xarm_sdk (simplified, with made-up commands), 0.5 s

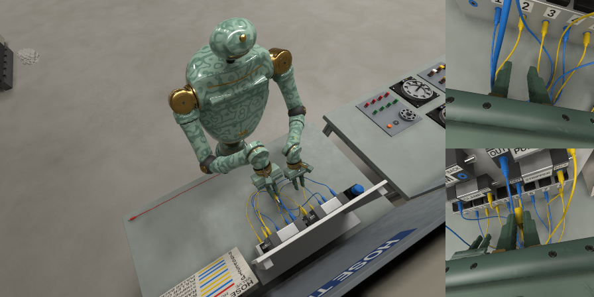R 515 -70 295, 62 10 -78, 0 -99 -12, 12. L 505 120 112, 61 -1 -79, -1 -100 0, 26. Base. Camera 674 -330 1132, -47 18 -86, 46 89 -6
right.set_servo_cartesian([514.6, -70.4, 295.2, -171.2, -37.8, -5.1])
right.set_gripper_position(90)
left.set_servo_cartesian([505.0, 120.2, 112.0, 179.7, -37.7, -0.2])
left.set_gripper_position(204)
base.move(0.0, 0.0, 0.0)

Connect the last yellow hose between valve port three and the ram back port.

right.set_servo_cartesian([547.1, -3.0, 276.3, -150.0, -34.7, -17.7])
right.set_gripper_position(0)
left.set_servo_cartesian([454.7, 213.9, 162.4, 179.9, -37.5, -0.2])
base.move(0.2, 0.0, 0.0)
